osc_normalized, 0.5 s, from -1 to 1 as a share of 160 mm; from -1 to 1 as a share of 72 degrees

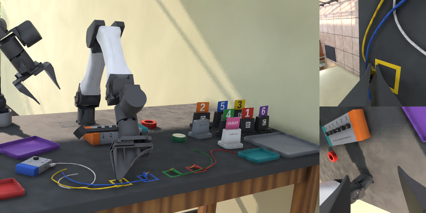R 199 124 144, 5 60 -80, -1 -80 -60, 75. L 605 199 23, 67 -9 -74, -73 11 -68, 7. Camera 1516 -207 434, -85 47 -22, 47 88 8

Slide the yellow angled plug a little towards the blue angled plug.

[0.000, 0.000, 0.000, 0.000, 0.000, 0.000, -0.99, 0.007, 0.001, 0.002, -0.001, -0.001, 0.004, 0.95]
